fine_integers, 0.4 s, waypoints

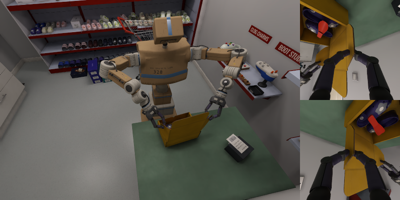R 570 -115 222, 48 52 -71, -73 68 0, 0, tips 0 -8 145, 0 6 146. L 557 188 221, 52 -48 -71, 68 73 0, 0, tips 0 8 146, 0 -6 145. Base. Camera 975 -237 961, -64 7 -76, 14 99 -2
57005,-11547,22230,-9522,21921,3971,0,0,-784,14458,0,598,14595,55691,18825,22052,8776,22187,-3598,0,0,803,14564,0,-605,14550,0,0,0

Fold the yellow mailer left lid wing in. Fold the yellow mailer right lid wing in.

55506,-8415,22088,-6573,22721,2817,0,0,537,13841,0,-1618,13361,54424,15646,21920,5761,22918,-2403,0,0,-760,13786,0,1448,13441,1,-3,0
